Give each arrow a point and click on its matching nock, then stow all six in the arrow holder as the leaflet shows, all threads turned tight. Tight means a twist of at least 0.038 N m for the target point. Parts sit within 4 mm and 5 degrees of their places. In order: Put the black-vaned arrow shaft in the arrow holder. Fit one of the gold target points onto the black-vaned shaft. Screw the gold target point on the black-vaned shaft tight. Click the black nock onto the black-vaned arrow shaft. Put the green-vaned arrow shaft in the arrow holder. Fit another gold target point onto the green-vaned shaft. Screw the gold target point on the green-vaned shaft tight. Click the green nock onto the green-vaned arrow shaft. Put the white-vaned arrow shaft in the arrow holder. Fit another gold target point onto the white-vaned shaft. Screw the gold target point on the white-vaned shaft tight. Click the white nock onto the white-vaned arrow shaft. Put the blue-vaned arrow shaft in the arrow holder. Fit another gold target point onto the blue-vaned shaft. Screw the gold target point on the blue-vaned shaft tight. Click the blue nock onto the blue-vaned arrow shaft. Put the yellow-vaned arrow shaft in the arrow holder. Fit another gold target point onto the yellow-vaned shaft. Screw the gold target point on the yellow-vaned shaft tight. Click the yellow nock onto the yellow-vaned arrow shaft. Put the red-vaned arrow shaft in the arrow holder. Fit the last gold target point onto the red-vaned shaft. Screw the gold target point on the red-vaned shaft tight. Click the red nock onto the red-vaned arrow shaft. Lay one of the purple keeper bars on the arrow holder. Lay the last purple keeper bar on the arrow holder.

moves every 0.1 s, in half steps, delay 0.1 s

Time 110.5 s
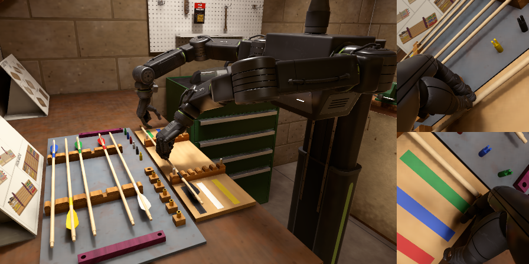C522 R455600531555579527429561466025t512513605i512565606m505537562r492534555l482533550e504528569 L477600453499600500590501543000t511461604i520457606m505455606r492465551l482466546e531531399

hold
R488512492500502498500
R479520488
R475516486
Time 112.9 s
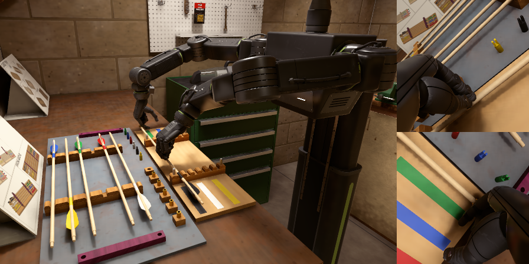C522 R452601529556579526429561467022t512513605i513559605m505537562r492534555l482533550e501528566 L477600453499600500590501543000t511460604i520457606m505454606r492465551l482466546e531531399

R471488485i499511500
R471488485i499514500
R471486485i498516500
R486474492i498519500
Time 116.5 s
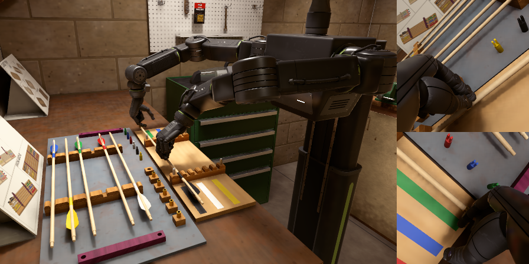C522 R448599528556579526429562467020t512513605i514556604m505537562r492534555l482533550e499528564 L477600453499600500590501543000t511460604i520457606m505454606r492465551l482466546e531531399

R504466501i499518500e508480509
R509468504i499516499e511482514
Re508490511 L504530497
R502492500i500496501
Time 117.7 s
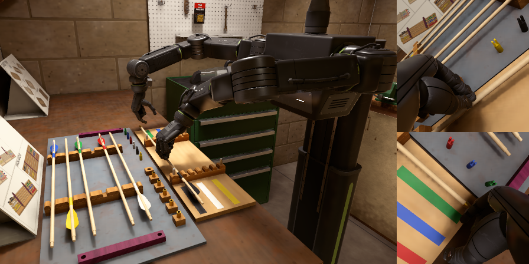C522 R452594529556579526429562467025t512513605i512566606m505537562r492534555l482533550e501526566 L476600453499600500590501543000t511461604i520457606m505454606r492465551l482466546e530530399

R513548506 L502530498e502528500
R491544496 L501530496e502532500
R479534488 L499532494e502536500
R477526486 L497532494e505536495
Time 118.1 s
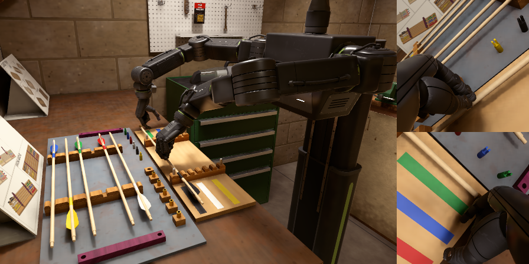C522 R454601530556579526429562467025t512513605i512566606m505537562r492534555l482533550e503528568 L476600453499600500590501543000t511461604i520457606m505454606r492465551l482466546e531532398

R482518489 L495532495e504540499
R482514491i500507500 L495532495e505534495
R482512493i500511500 Le505530495
R482510493i500515500 L495534495
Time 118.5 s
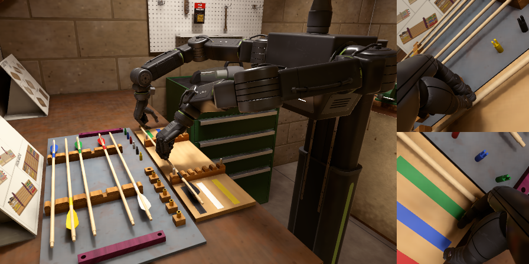C522 R452602529555580525428560466020t512513605i513555605m505537562r492534555l482533550e501528566 L476600453499600500591501543000t511461604i520457606m505454606r492465551l482466546e531535398

R482510491i499518500 L493534495
R480508490i499520500
R475506488i499523499 L493534493
R473506487i499525498
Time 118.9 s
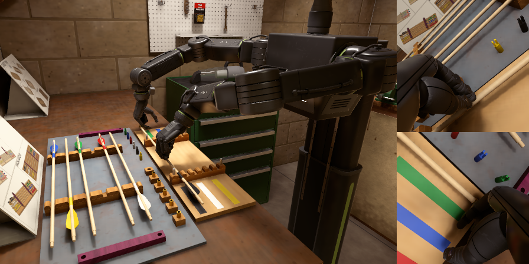C522 R452602529554580525428560466020t512513605i514555605m505537562r492534555l482533550e500529566 L476600453499600500590501543000t511461604i520457606m505454606r492465551l482466546e531536398

R473506487i499527498
Ri499529498
Ri498532498
Ri498534497
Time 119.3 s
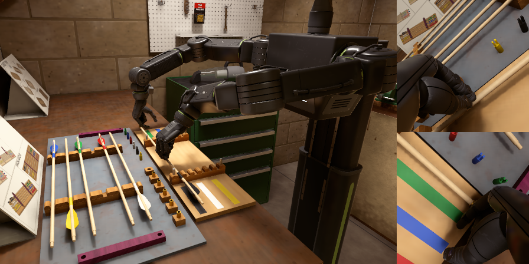C522 R451602529555580525428560466019t512513605i514554604m505537562r492534555l482533550e500529564 L476600452499600500591501542000t511461604i520457606m505454606r492465551l482466546e531537397

Rm499500501
Ri498534497
Ri498534497
R477504488i498535497 L495534495
R475492486 L499532496
R475480486 L502530498
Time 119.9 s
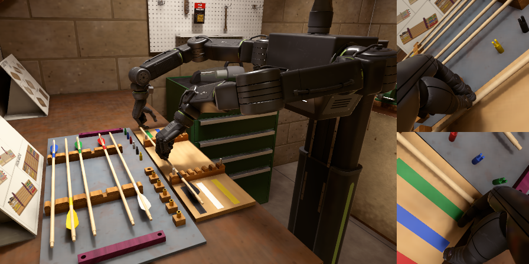C522 R451601529555580525428560466022t512513605i513559605m505537563r492534555l482533550e499529564 L476600452498600500590502543000t512460604i520457606m505454606r492465551l482466546e531537397

R475468486i498531496e494482489 L506530499
R484460491 L506530499
R495454495
R504454499i499519496m501500500 L506516499e500496500
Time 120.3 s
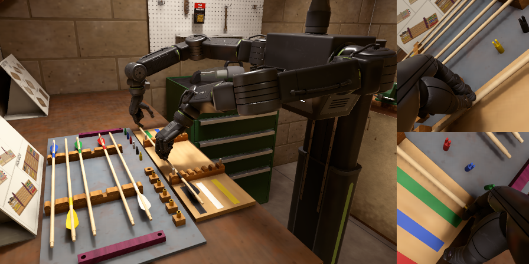C522 R448596528556579526429561467029t512513605i512574605m504537563r492534555l482533550e499526564 L476600452499600500590501543000t512460604i520457606m505454606r492465551l482466546e532536397

R504452499i499512497 L506496497e496474503
R502452500i500501500e505478505 L506474497e496456499
R504452499i501483504e502476502 L506454499e496446499
R508460499i501479504 L508450500t501497498m500504498r500501501l500501501e498452500
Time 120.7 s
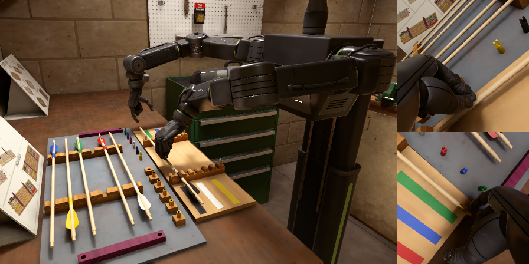C522 R448589528556579526429562467036t512513605i511587602m505537563r492534555l482533550e501524566 L476599452500600500590500543000t512461604i520457606m505456606r492465551l482466546e531533397

R508474500i501482502 L508466500t501496498r500501502e500468502
Lt501494498m500504498
R502498500 Lt502491497i499505498m499505498r500499500
Lm499506498r500499499l500499499
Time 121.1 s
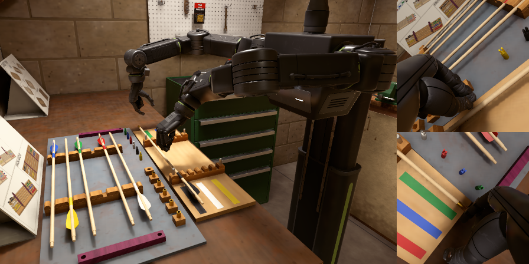C522 R449584528556579526429562467025t512513605i512566605m505537563r492534555l482533550e501521566 L477593452500600500591500543000t512462604i520458605m506456605r492466552l482467547e531526397

Lm499506497r500499498
Lt501494498i499503499m500504498r500500498l500499498
Lt501498499i499501499m500502499l500500499
R506498499 Lr500500501l501500501
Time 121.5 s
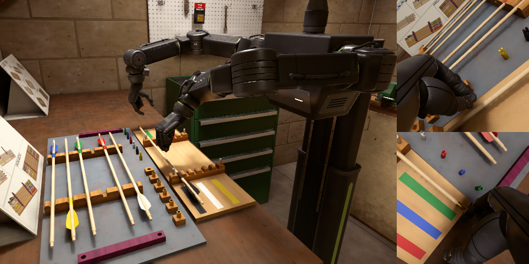C522 R449584528556579526429562467025t512513605i513566605m505537563r492534555l482533550e501521566 L477593452500600500591500543000t512462604i520458605m505457606r492465550l482466545e531526397

R508498500 Lt501498499i500502499m500501499r500500502l501501502
Lt501497499m500502499
Lt501496499
Lr500500499
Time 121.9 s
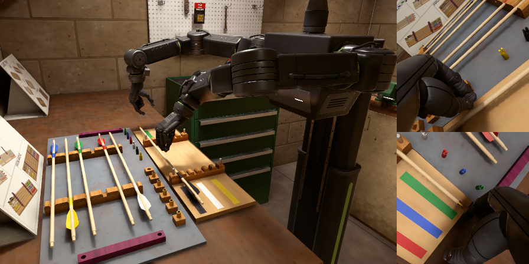C522 R449584528556579526429562467025t512513605i513566605m505537563r492534555l482533550e502521567 L477593452500600500590500543000t512462604i521458605m505456606r492465552l483467547e531526397

Ll500500499
Lt501497499
Lt501498499
Li499502500r500500501l500500501
Lt500503500i500495501m499504497l500500501
Lt500518503i500480504m499510486
Lt499533502i497466501m499511471r500500502l500500501
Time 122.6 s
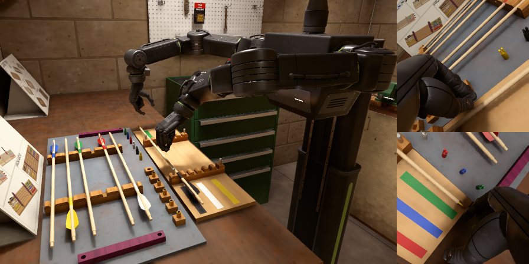C522 R449584528556579526429562467025t512513605i513566605m505537563r492534555l482533550e502521567 L477594452500600500590500543000t513464604i521456606m504458604r492465552l482467547e531526397

Lt499533501i493461498m500505465l500500501
Lt500531497i493471496m501497473l500500501
Lt501520496i496482495r500500502l500500501
Li498491497m501498495l500500501
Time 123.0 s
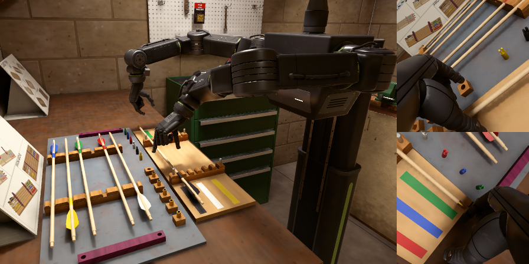C522 R449584528556579526429562467025t512513605i513566605m505537563r492534555l482533550e502521567 L477594452500600500590500543049t512503605i514417606m505465566r492465554l482467548e531526397

Ll500500501
Lm500500499r500501501l500500501
Rt500499500i500501500
Rt500495501i501506501m499500508
Rt500487501i504514501m499506525
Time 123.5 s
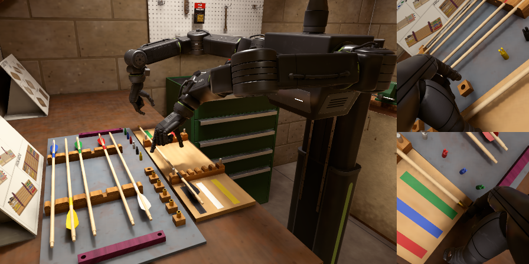C522 R449584528556579526429562467025t512513605i513566605m505537563r492534555l482533550e502521567 L477594452500600500590500543059t513510603i513413605m505464563r492466556l482467550e531526397

Rt500481499i505517500m499529539
Rt500482498i503516498m500546533
Ri502510498m501544517
Ri503505499m501528503
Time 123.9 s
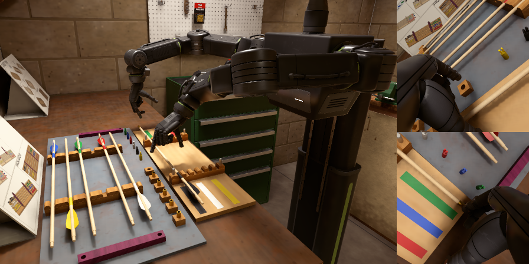C522 R449584528556579526429562467073t512493604i517586605m505570605r492534555l482533550e502521567 L477594452500600500590500543059t513510603i513413605m505464563r492466556l482467550e531526397

hold
Rm500505499
hold
hold
R509502482496500509500t500508501i500493501m500496500 L497488493496504499500t500491502i499504501
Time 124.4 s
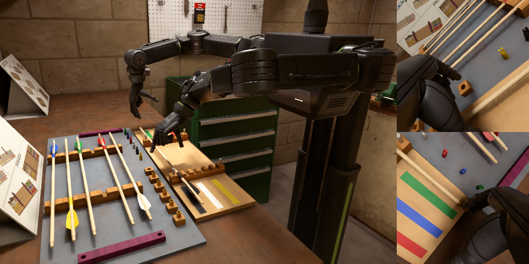C522 R449584528556579526429562467080t512490603i520589604m505590605r492534555l482533550e502521567 L477594452500600500591500543060t513510603i513413604m505464563r492466556l482467550e531526397

R512504465491500516500t500509501i500492501m500495500 L489478486491510498500t500485502i499510501
R515506452488500523500i500493501m500495500 L484476483487514498500t500484501i500512500
R515506448488500525500t500505500i500495500m500495500 L484480483486514499500t500489500i500508499
R515508448489500527500t500505500i500495500m500495500 L485488485483516497500t500491499e499502504
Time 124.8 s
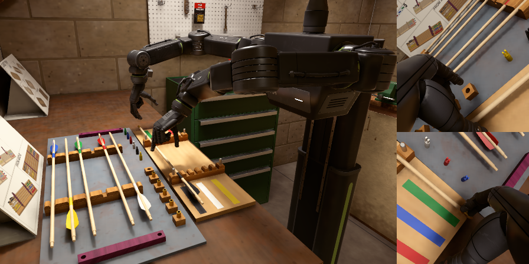C522 R450585524550583523425556465072t512498604i520581605m505585605r492534555l482533550e503522569 L475591451501600496592501539041t513497605i512423607m505464563r492466556l482467550e531524397

R515508448487500527500t500506500i500496500m500495500 L485494485479518498500t500488500i500506499e499510504
R515510450486500525500t500506500i500495500m500495500 L483498483475524497500t500488500i500511500e498524502
R515508448486498525500t500506500i500495500m500495500 L482500481473526495500t500490500i500512500e498526502
R515508450486500525500t500505500i500495500m500495500 L482502481471528495500t500493500i500512500e497526505
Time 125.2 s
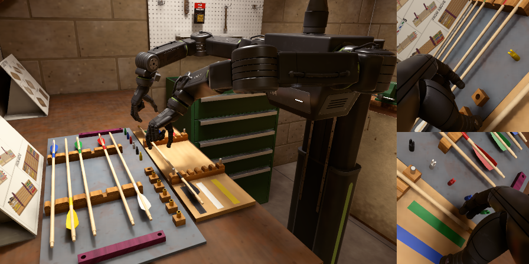C522 R452587515537591518417541461060t512505604i520576605m505579605r492534555l482533550e505523571 L472590448502599485596503529024t513484605i513432605m505464563r492466556l482467550e531525397

R515508448487500527500t500505500i500495500m500495500e503504504 L482504481471528495500t500498499i500504499m500500499r500500499e497526505
R517508448487500527500t500504500i500495500m500495500e502500502 L484504483473526497500t500501500i500501500m500499500e499526506
R517508448487500527500t500504500i500495500m500495500e498502498 L485502485475524497500t500501500i500501500e499522504
R517510448486500525500t500504500i500495500m500495500 L489504486477522496500t500496499i500505499m500500499e499518506
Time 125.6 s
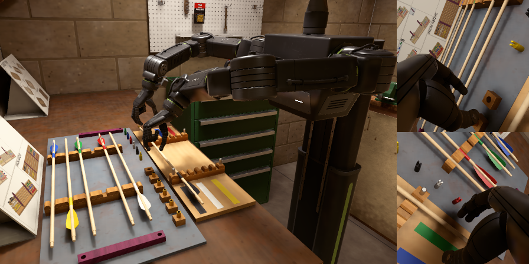C522 R453589507523597511412525459048t512510604i520569605m505573605r492534555l482533550e506524572 L468590444501595468599503512014t513479604i513441605m505463562r492466555l482467550e531529398

R517510450486500525500t500504500i500495500m500495500 L489504486477522496500t500499500i500501500m500501500e499516506
R515510448486498525500t500503500i500495500m500495500 L487504486479522496500t500499500i500501500e501520504
R515510452488498525500t500504500i500495500m500495500 L490506488479520498500t500496499i500504499m500500499r500500499l501500499e501524504
R512506465491498518500i500495500m500495500 L492502489486514499500t500501500i500499500m500499500r500500501l501500500
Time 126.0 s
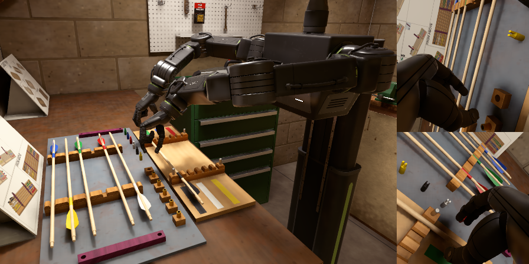C522 R455591498508600504410509457037t512515604i520563605m505567605r492534555l482533550e506524571 L466591442499590456600501499012t513478604i513443605m505464562r492466555l482467550e531532399

Rt500504500i500495500m500495500 L499502494492508500500t500496500i500503500r499500500
Rt500504500i500495500m500495500 L502498498t500501501i500499501m500500501r500500501
R504498497t500504500i500495500m500495500 Lt500498500i500501500
Rt500504500i500495500m500495500 Lt500502500
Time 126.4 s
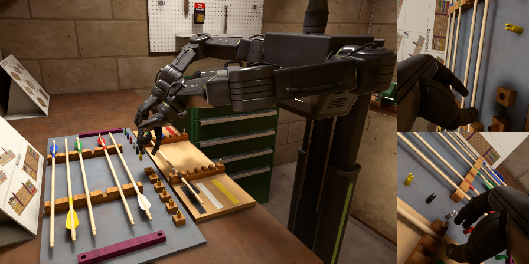C522 R456592493501600500410500456027t512519604i520557605m505560605r492534555l482533550e505525571 L464591440497587450600500492009t513475604i513445605m505463562r492467555l482467550e531534399

Rt500504500i500495500m500495500
Rt500504500i500494500m500495500
Rt500504500i500494500m500495500 B500495500
Rt500504500i500494500m500495500 B500484500
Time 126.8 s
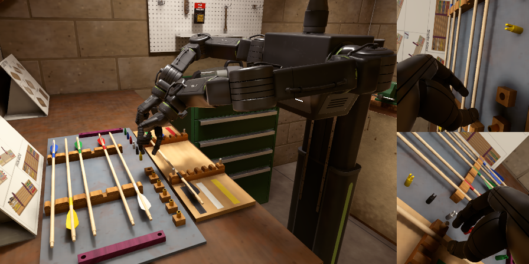C522 R456592493501600500410500456016t513523605i520551606m505554605r492534555l482533550e505525570 L464591440496587450600500492010t513477604i513445605m505464562r492467556l483467550e531534399

Rt500505500i500494500m500495500 B500471501
Rt500505500i500495500m500495500 B500461501
Rt500505500m500495500 B500453500
Rt500505500m500495500 B500449500
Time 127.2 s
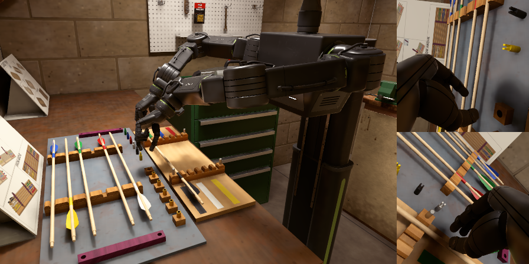C522 R453592499500600500410500456006t513528605i520545606m505549606r492534555l482533550e500525580 L462591446496587451600500493011t513477604i513445605m505464562r492467556l483467550e526534408

Rt500505500m500495500 B500450501
Rt500505500 B499455501
Rt500504499i499498499m500498499 B499462500
Rt501508497i499496498m500496498r500501498l500500498 B500473500
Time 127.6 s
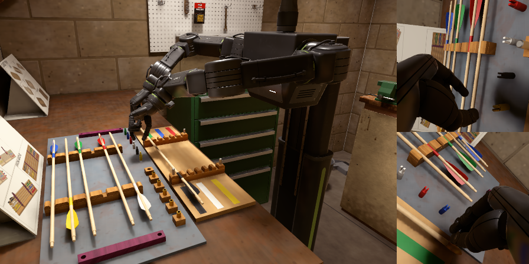C522 R443592520501600500410501456000t513533605i520542606m505543606r492534555l482533550e491525599 L452591467497586450600500493011t513477604i513445605m505464562r492467556l483467550e518534427

Rt501506497r500500497 B500486500
Rt500504498i500498499m500498499l500500498
Rt500504499m500498499r500500498l500500498
hold
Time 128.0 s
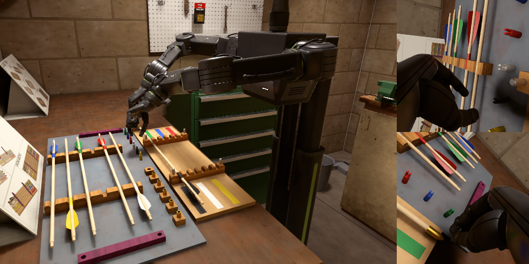C522 R439592528501600500410500456000t513535604i520542605m505541605r492534553l482533548e488525605 L448591476497587450600500493011t513477604i513445605m505464562r492467556l483467550e515534433

Rl500501499
Rr499501499l500501499
hold
hold
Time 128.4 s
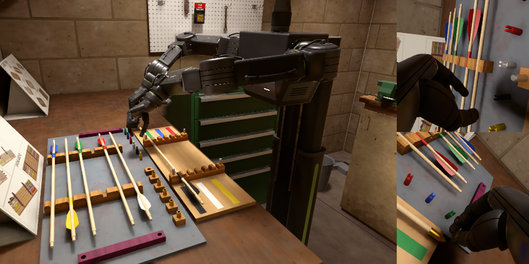C522 R440592528501600500410500456000t513535604i520542605m505542605r492534552l482534546e488525605 L448591475497587450600500493011t513477604i513445605m505464562r492467556l483467550e515534434

hold
L504524497e503530504
L502550502e506560509
L500566502e510576510
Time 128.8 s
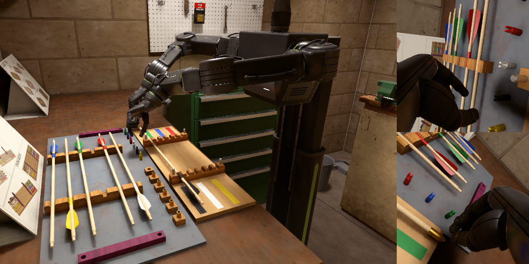C522 R440592528501600500410500456000t513535604i520542605m505542605r491535551l482534546e488525605 L448592475496587450600500493011t513477604i513445605m505464562r492467556l483467550e515535434

L500562500e512570510
L502552500e512562510
L504542499
L504528499
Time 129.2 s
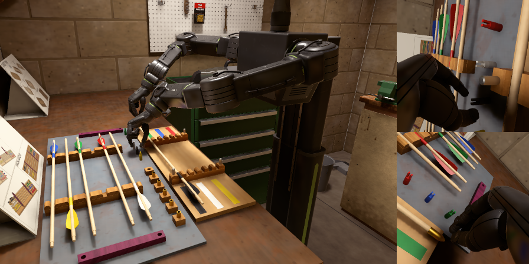C522 R439592528501600500410500456000t513535604i520542605m505542605r491535551l482534546e488525605 L448603475497587450600499493011t513477604i513445605m505464562r492467556l483467550e517546435

hold
hold
hold
hold
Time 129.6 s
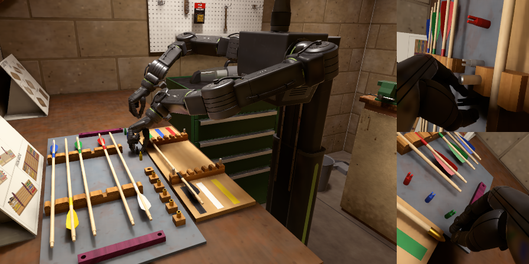C522 R439592528501600500410500456000t513535604i520542605m505542605r491535551l482534546e488525605 L448606475497587450600500493011t513477604i513445605m505464562r492467556l483467550e518550436

hold
hold
L502496500
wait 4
L502500500
hold
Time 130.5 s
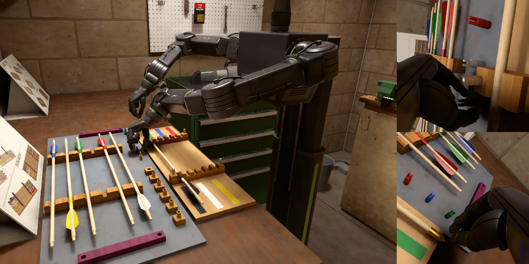C522 R440592528501600500410500456000t513535604i520542605m505542605r491535551l482534546e488525605 L448606475497587450600500493011t513477604i513445605m505464562r492467556l483467550e517550436

Lt500498500
Lt500496500i500503500
Lt500496500
Lt500496500
Lt500497500i500503500
Lt500497500
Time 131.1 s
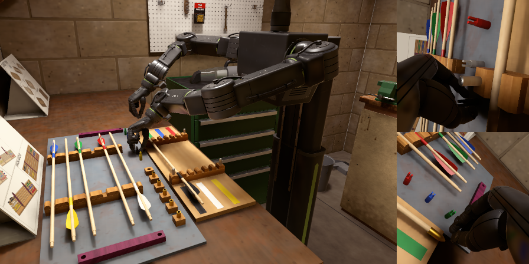C522 R439592528501600500410500456000t513535604i520542605m505542605r491535551l482534546e488525605 L448606475497587450600500493005t513473604i513447605m505464562r492467556l483467550e517550436

Lt500497500i500503500
Lt499497500i500503500
Lt499501500i500503500
Lt500499500i500501500
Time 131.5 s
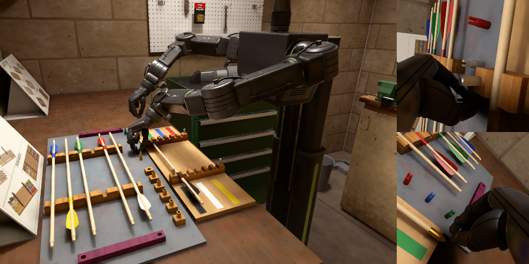C522 R440592528501600500410500456000t513535604i520542605m505542605r491535551l482534546e488525605 L448606475497587450600500493002t513471604i513450605m505464562r492467556l483467550e517550436

Lt501496499i501503499m500500499r500499498l500500499
Lt501494499m500500497r500500498l500500498
R506498497 L504494499i500503499r500500497
R514496477 L505476495502500502500m500500497l500500498
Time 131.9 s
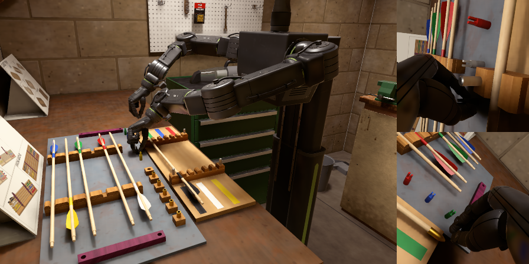C522 R439592528501600500410500456000t513535604i520542605m505542605r491535551l482534546e488525605 L448606475497587450600500493001t513470604i514451605m505463561r492466554l482467549e517550436

R524496455 L510452490507500505500i500504499e499464472
R531494437 L520426474520498506500m500500498r499499499e505432438
R534492431 L530412454530496511500e515404410
R536492430 L544420433539494513500e536404387
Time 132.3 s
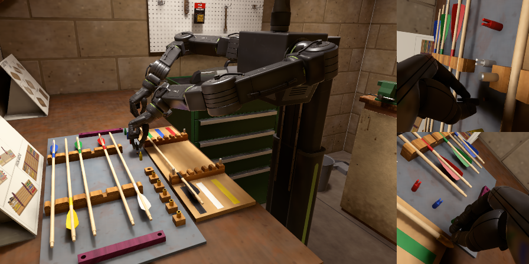C522 R442592523501600500410501456000t513535604i520542605m505542605r491535551l482534546e485525602 L449600474495588454600502493000t513470605i513451605m505463558r492466552l482467547e518545431

R536492430 L556440420543492512500e560428375
R536492432 L566464410543492512500e583470370
R536492430 L569482403543492512500e604502371
R536494430 L572492399543492514500e621524377
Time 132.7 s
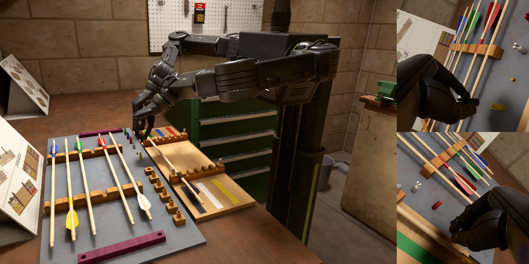C522 R448591511500600500410500456000t513535604i520542605m505542605r491535551l482534546e479524593 L456589463489596474599511498000t513470605i513451605m505463557r491466552l482467547e526532411

R536494430 L572498397543492514500e639532384
R536494432 L574500396543494514500e650530398
R536492432500502502500 L574500396543494514500e653520416
R536494430 L574502396543494514500
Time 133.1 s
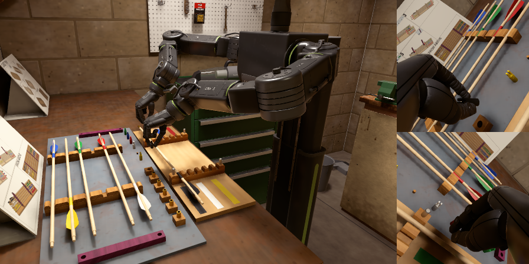C522 R453590499501600500410501456000t513535604i520542605m505542605r491535551l482534546e473523583 L468589447481598498598519506000t513470605i513451605m505463557r491466552l482467547e547536392

R536498430 L572500399543492514500
R534506434 L572500399543494514500
R531512439 L571502399543494514500
R527522448e487512433 L571502399541494515500
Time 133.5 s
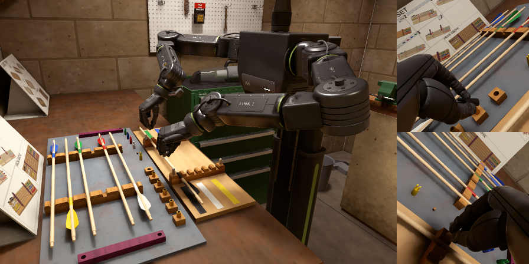C522 R458589489500600501410500457000t513535604i520542605m505542605r491535551l482534546e469523570 L478589433474595519596524514000t513470605i513451605m505463557r491466552l482467547e574538381

R522530457 L569502402541492515500
R517532472 L563502413537494513500
R510530486 L555502426533496512500
R506526497 L549500434530496511500
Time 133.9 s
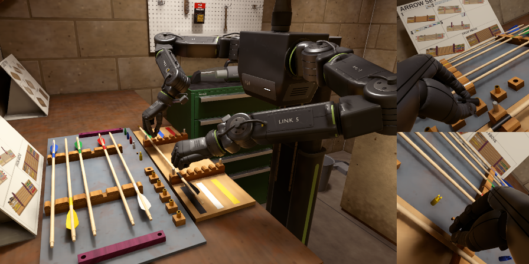C522 R462593480500600501410500457000t513535604i520542605m505542605r491535551l482534546e467526560 L489589416465585539593527524000t513470605i513451605m505463557r491466552l482467547e595536380

R502516500 L548500430530494511500e526448499
L552498421533492512500e529464503
L564508417537494511500e538490505
L569516412541494513500e534512510
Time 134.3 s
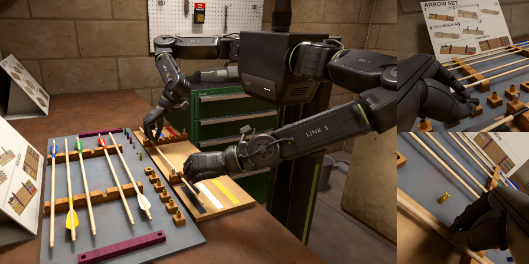C522 R463597478500600501410500457000t513535604i520542605m505542605r491535551l482534546e467528558 L497589404458574553590529532000t513470605i513451605m505463557r491466552l482467547e602528381

L566530416541496513500e515522505
L554546429537496511500e492526501
L532554453526496509500e471528497
L510556480515498505500e462530495
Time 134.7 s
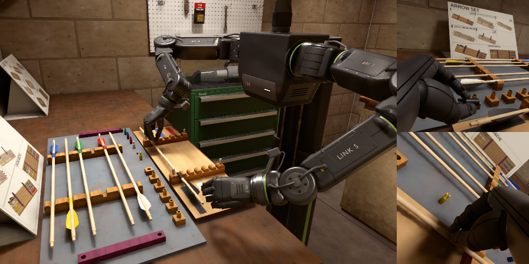C522 R463597478500600500410500457000t513535604i520542605m505542605r491535551l482534546e467528558 L509592389450554568587527542000t513470605i513451605m505463557r491466552l482467547e607531382

L499544496507498503500
hold
L499508504
hold
